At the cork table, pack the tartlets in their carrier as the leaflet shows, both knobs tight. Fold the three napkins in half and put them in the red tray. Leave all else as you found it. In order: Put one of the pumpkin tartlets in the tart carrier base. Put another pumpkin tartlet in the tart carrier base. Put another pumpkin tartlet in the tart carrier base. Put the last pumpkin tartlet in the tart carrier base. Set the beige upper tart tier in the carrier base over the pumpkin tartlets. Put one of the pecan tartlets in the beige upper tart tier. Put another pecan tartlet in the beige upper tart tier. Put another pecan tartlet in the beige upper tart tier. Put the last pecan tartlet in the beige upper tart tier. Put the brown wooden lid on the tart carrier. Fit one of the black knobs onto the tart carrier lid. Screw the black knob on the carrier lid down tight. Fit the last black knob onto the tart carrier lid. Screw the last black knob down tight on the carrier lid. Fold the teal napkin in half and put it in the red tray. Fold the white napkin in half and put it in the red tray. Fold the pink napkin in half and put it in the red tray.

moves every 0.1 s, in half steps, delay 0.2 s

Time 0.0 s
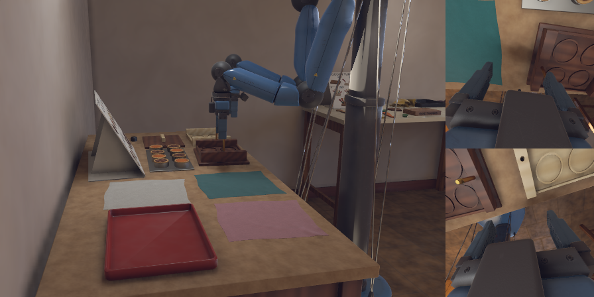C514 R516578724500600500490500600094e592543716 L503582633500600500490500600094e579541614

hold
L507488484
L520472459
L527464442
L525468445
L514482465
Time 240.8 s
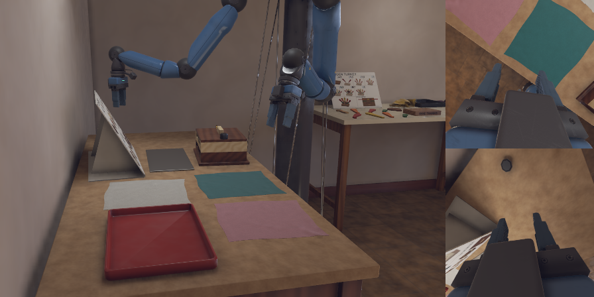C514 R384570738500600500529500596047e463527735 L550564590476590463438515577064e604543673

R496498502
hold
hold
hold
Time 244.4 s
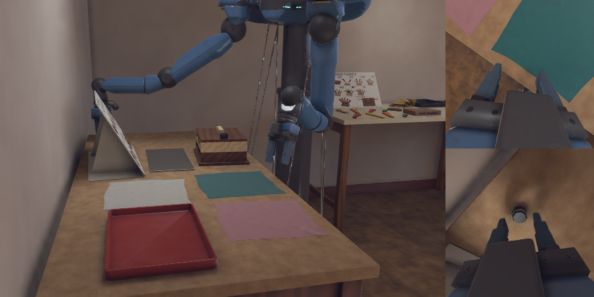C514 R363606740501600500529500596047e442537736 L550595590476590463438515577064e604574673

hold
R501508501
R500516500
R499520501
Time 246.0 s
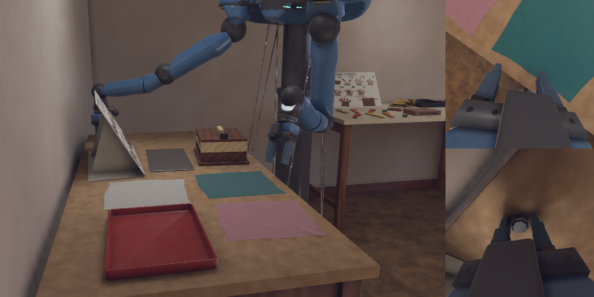C514 R362613740501600500529500596032e439533737 L550595590476590463438515577064e604574673

hold
hold
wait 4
R500496500 L500496500
R500486500e503490500 L500486500e500486500
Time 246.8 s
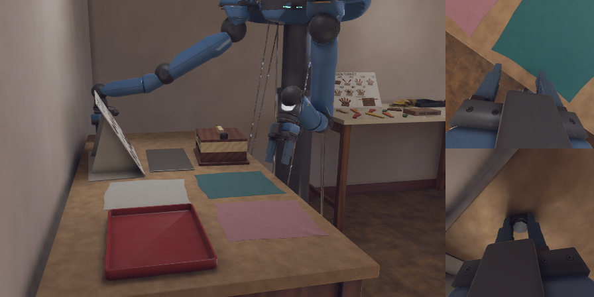C514 R362613740501600500529500596028e439532737 L550595590476590463438515577064e604574673

R500472500e503474500 L500472500e500470500
R501458501e503466500 L501460499e500462500
R501448501e506468500 L503450500e497460497
R501452501e504466501 L501452501e499460499
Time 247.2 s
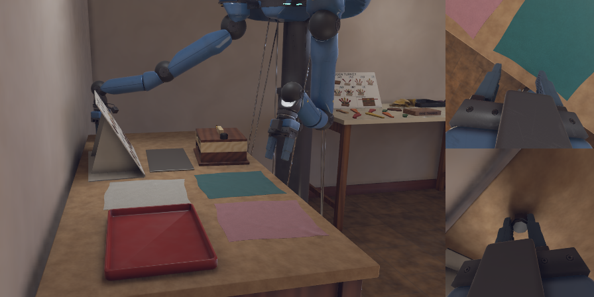C514 R362608740500600500529500596028e439530737 L550591590476590463438515577064e604571672

R501460499e503462500 L500460500e500460500
R501464499e500460500 L499462499e500460500
R500462500e500460500 L500462500e500460500
R500460500e500462500 L500462500e500460500
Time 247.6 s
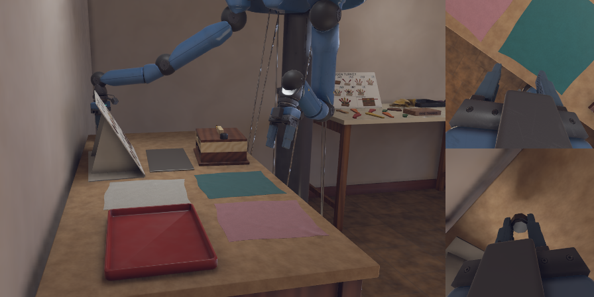C514 R362598740500600500529500596028e440522737 L550581590476590463438515577064e604563672

R500458500e501462501 L500460500e500460500
R500460500e501462501 L500458500e500460500
R501462501e500462500 L500462500e500460500
R500462500e500462500 L500462500e501460501
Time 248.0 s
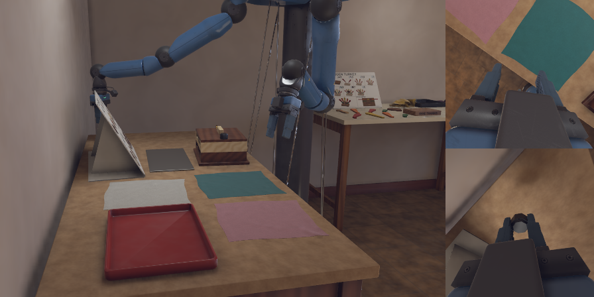C514 R362589740500600500529500596028e440514737 L550572590476590463438515577064e604554672

R500466500e500460500 L500466500e503460503
R500478500e494456500 L500478500e503464506
Re497474500 Le503480506
L501500501
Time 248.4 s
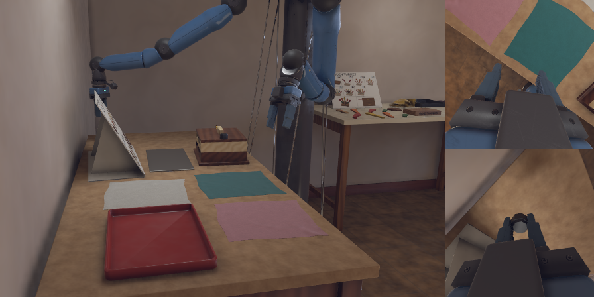C514 R362582740500600500529500596028e440505737 L550564590476590463438515577064e604545672

hold
hold
hold
R511498497500496500500
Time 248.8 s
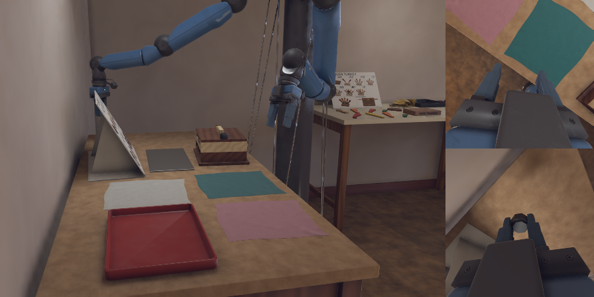C514 R362582740501600500529500596028e439501737 L550564590476590463438515577064e604543673

R527498492500494500500
R539498487500494500500
R546498485500492500500
R554498482500490500500
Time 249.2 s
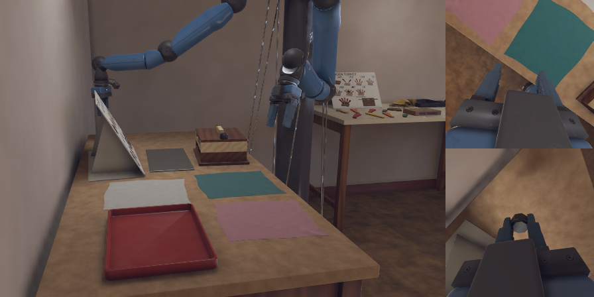C514 R366582739500600500526500597028e443507736 L550564590476590463438515577064e604543673

R563498479500488500500
R574498475500486500500
R581498474500486500500
R588498472499486499500
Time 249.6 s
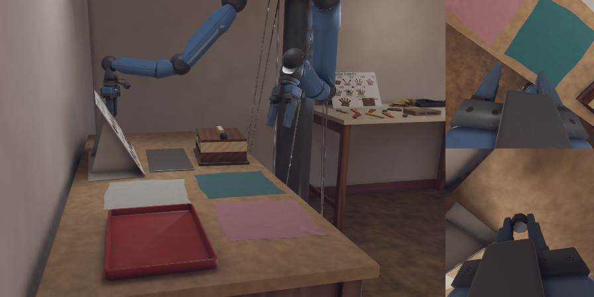C514 R379581734500600500518500598028e457522734 L550564590476590463438515577064e604543673

R591498469499484499500
R592498468500482500500
R593498469501482499500
R593498469500482497500
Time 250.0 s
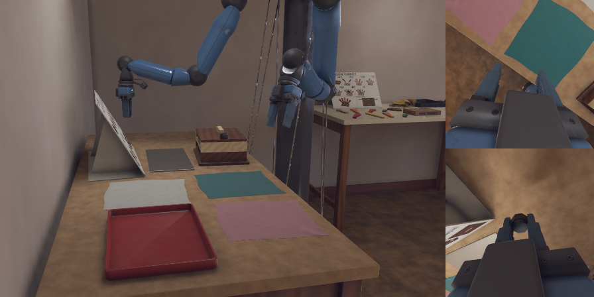C514 R398581728499600500506500600028e475534732 L550564590476590463438515577064e604543673

R592498468499484499500
R592498468500484500500
R593498469500484500500
R592498470499482499500
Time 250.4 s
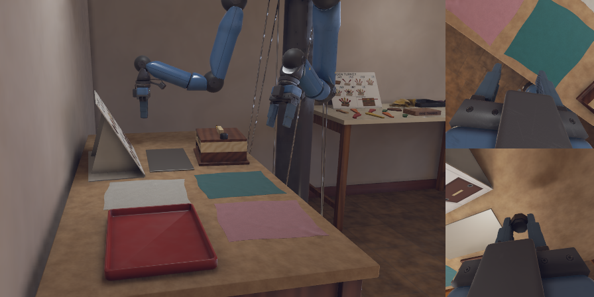C514 R419580721499600500493500600028e493541731 L550564590476590463438515577064e604543673

R592498470499482499500
R592498468500484500500
R592498468500484500500
R592498470499482499500
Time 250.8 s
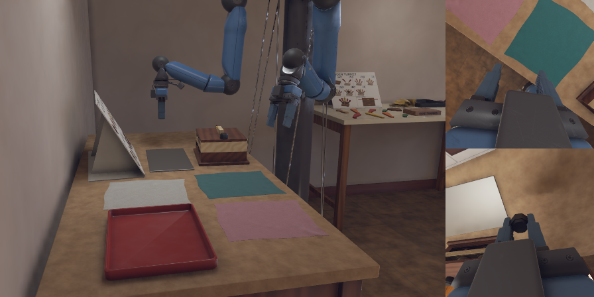C514 R439580715499600500480500598028e512543733 L550564590476590463438515577064e604543673

R592498470499484499500
R591498469499484499500
R591498469499484499500
R589500471499484499500
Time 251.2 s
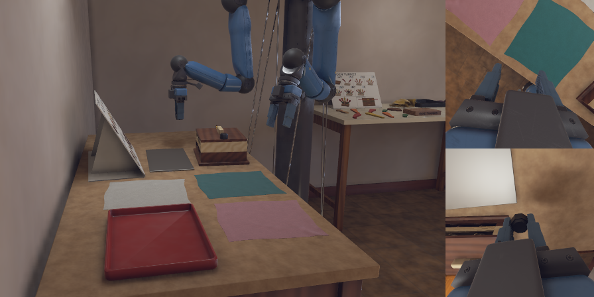C514 R460579708499600500468500595028e528542739 L550564590476590463438515577064e604543673

R584500471500484500500
R575500474500490500500
R567500477499494499500
R557500482
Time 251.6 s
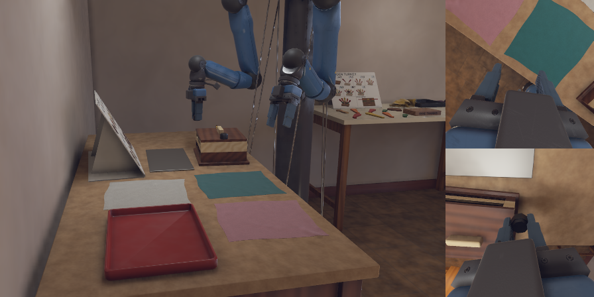C514 R479579702499600500457499590028e538539751 L550564590476590463438515577064e604543673

R547502484
R539502487
R528500490
R515498495
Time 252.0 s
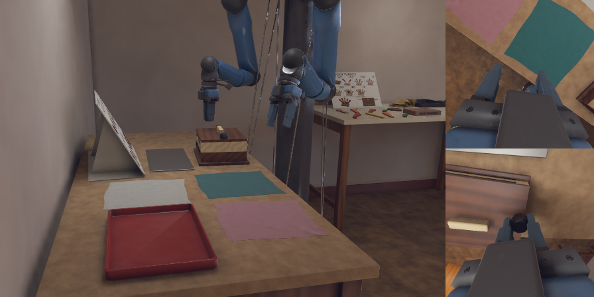C514 R491579698499600500455500589028e536536762 L550564590476590463438515577064e604543673

hold
hold
hold
R504502501501500499500
R509504505
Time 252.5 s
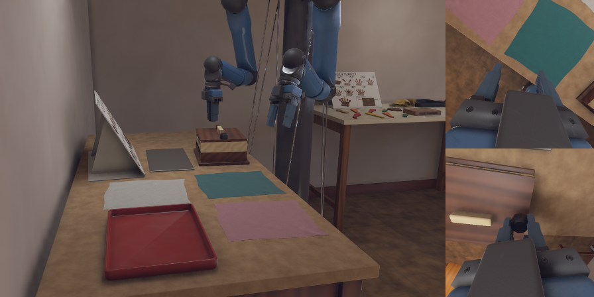C514 R494579697499600499455500589028e535536765 L550564590476590463438515577064e604543673

R513506506
R515506508
R515508508500502500500
R513510506
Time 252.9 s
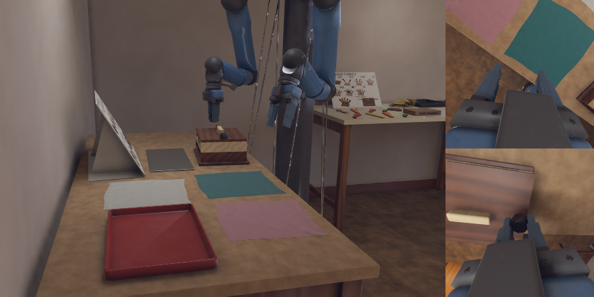C514 R495580698500600500455500589028e535535766 L550564590476590463438515577064e604543673

R510512504
R504510501
R500506500
hold
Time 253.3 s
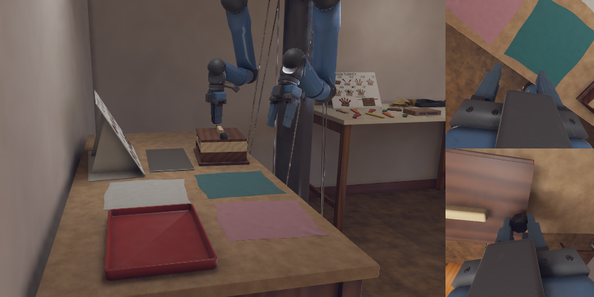C514 R498582699500600500456500590028e534534770 L550564590476590463438515577064e604543673

hold
hold
R501500501
R501502501
R500504500
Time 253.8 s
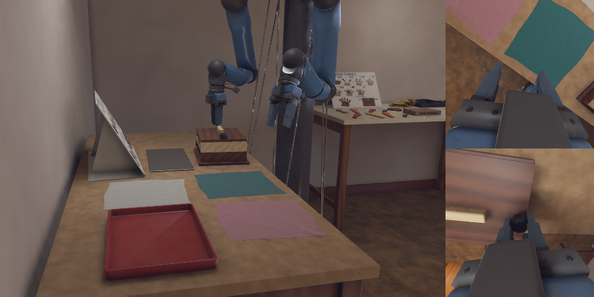C514 R498583699500600500456500590028e535534770 L550564590476590463438515577064e604543673

R500506500
R500506500
R500506500
R500506500
